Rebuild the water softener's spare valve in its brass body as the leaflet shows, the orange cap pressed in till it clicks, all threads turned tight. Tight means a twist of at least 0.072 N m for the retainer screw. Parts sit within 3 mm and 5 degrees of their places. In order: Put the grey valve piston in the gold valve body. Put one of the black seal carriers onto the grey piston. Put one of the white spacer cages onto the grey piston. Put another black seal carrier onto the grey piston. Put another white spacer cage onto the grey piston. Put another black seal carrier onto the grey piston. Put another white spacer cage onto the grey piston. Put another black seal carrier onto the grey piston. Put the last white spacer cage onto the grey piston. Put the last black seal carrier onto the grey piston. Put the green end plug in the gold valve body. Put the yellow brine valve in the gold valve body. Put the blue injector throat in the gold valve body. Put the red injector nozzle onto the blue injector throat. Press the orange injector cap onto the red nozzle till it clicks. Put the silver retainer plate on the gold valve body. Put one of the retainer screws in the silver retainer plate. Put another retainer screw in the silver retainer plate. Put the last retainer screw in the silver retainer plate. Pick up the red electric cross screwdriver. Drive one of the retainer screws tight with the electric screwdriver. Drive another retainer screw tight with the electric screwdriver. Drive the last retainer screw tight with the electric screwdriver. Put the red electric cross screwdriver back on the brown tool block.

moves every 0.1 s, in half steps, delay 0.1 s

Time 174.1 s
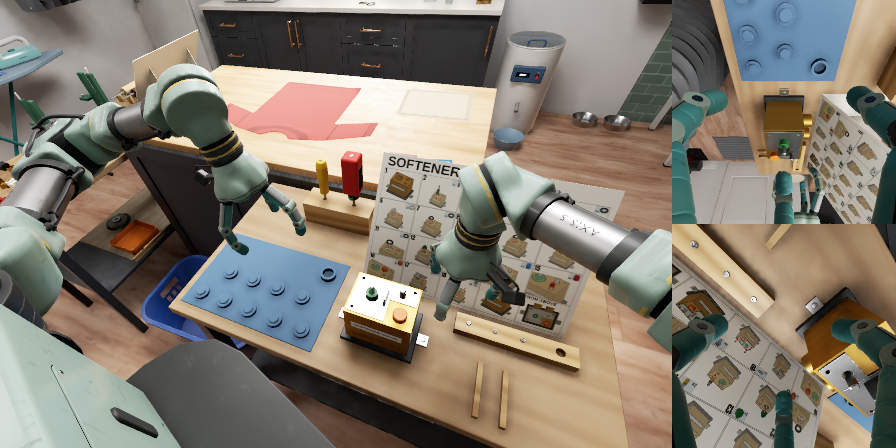C546 R544628326499600501401499510093t500440647i545526646m455526647e571559261 L462603349526596489489514598109t500567647i553470647m447470647e380567363

R534570496500476498500t500509500i490494492m510494492 Lt500500499i500500499m501500500
R538592494500476498500t500509500i489494487m511494488 Lt500498500i502499500m498499500
R538596494500478500500t500510497i490494490m510494489
R530582496500482500500t500512492i490494494m510494493 Lt500499500
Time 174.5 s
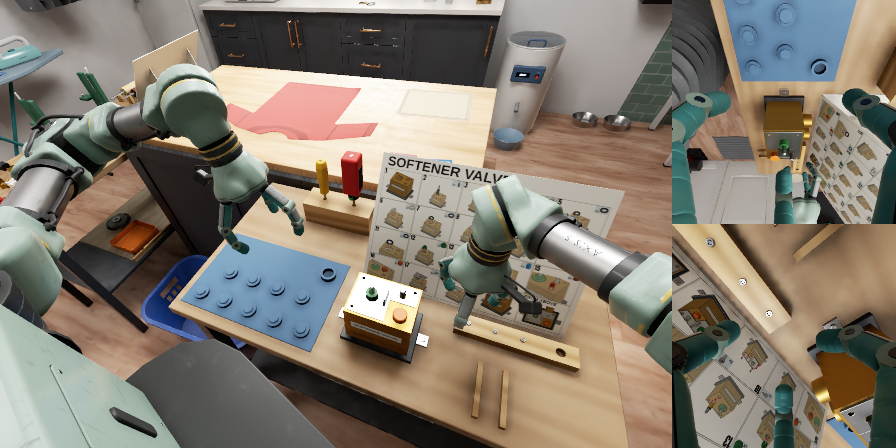C546 R550639326500600501400500497066t500451647i532518639m468518639e571565260 L462603349526596489489514598106t500564647i552470647m448470647e380567363

R522560495500486500500t500512489i491494498m509495497
R512532497500492498500t500512489i490494499m510494499
Rt500510493i495497500m505498500
Rt500508497i495498500m504498500
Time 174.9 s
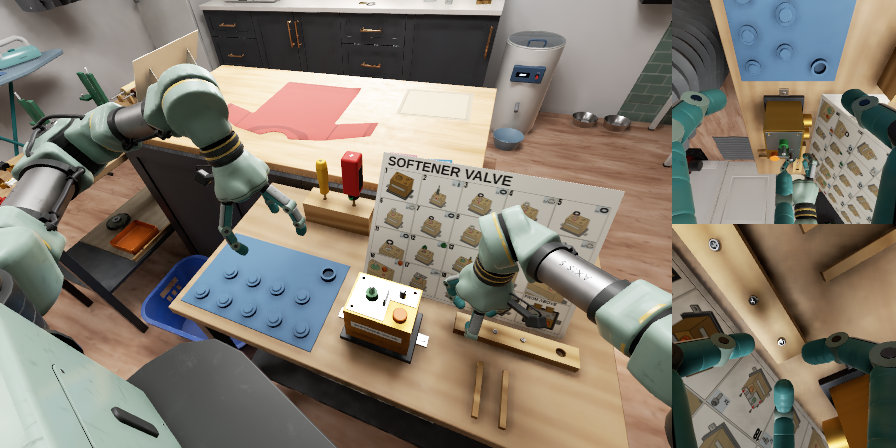C546 R555651326500600500401500488038t500466636i520511633m479512633e571572259 L462603349526596489489514598109t500563647i554469647m445469647e380567363

Rt500506499m503498500
Rt500505500i498499500
Rt500505500
R500500496t500502500
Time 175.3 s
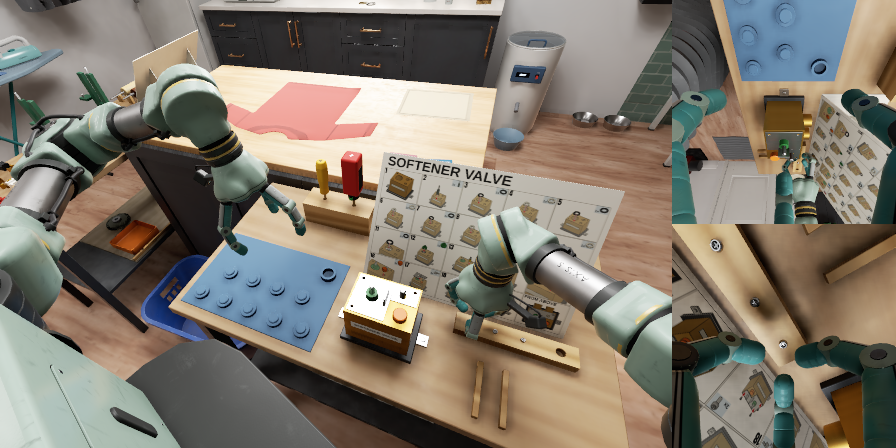C546 R555651326500600500401500487026t500475633i516510633m484509633e570572260 L462603349526596489489514598109t500563647i554469647m445469647e380567363

R500512496t500503499i496498498m503498498
R500528496t500504500i500499500m501500500
R500538494t500502499i498499499m502499499
R500540494t500504498i497498498m504498498
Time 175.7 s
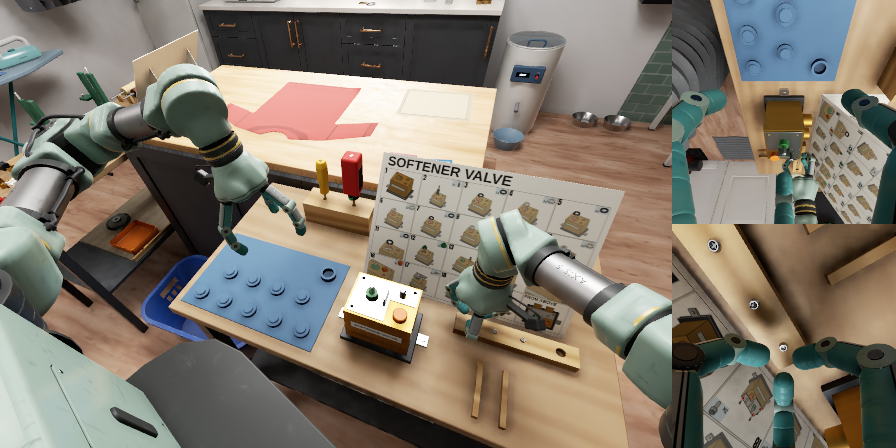C546 R555653326500600500401500487020t500479632i514508632m486508632e570574260 L462603349526596489489514598109t500563647i554469647m445469647e380567363

R500526496t500502500i501501501m499501501
Ri502501501
hold
Rm498501501
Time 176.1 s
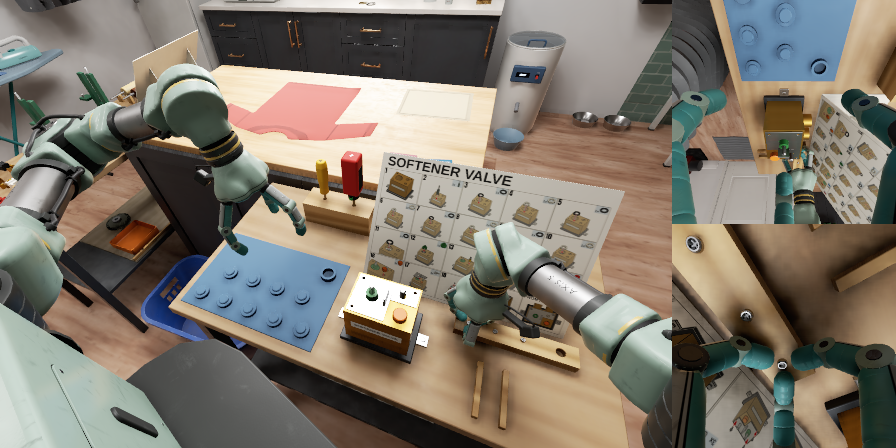C546 R555659326500600500401500487017t500482632i514508632m486508632e569577260 L462603349526596489489514598109t500563647i554469647m445469647e380567363

hold
Rt500504501i497498501m503498501
Rt500505500i496498500
Rt500505500m504497500
R500500496t500505500i495498500m505497500
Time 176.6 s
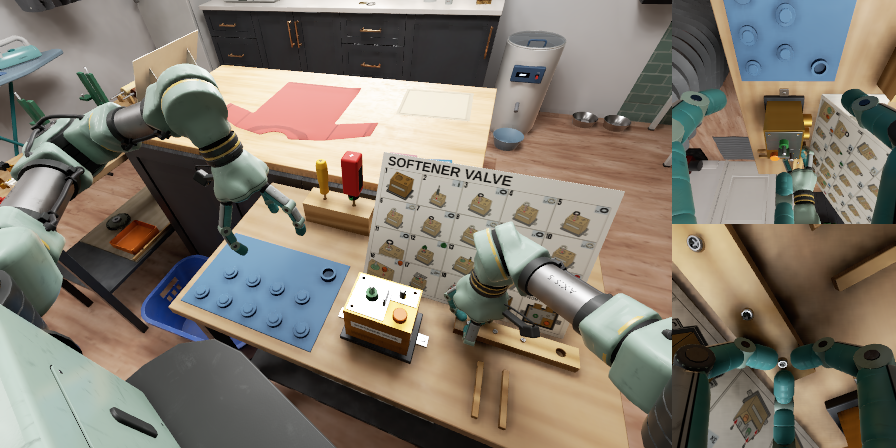C546 R555659326500600500401500487012t500486633i512507633m487507633e569577260 L462603349526596489489514598109t500563647i554469647m445469647e380567363

Rt500504500i496498500
Rt500504500i496498500m504498500
Rt500499500i496497500m501500500
Rt500501499i499499499m502499499
Rt500503498i496498497m505497497
Rm505497496
